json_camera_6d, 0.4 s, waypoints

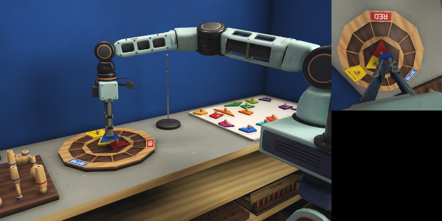R -204 71 1011, -1 96 28, 31 27 -91, 11. Base. Camera 448, -2 -95 -30
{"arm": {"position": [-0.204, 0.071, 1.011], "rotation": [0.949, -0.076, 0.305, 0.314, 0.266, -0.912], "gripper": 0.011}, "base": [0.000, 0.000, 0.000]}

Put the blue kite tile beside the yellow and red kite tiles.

{"arm": {"position": [-0.228, 0.096, 1.011], "rotation": [0.941, -0.075, 0.330, 0.338, 0.270, -0.902], "gripper": 0.000}, "base": [0.000, 0.000, 0.000]}
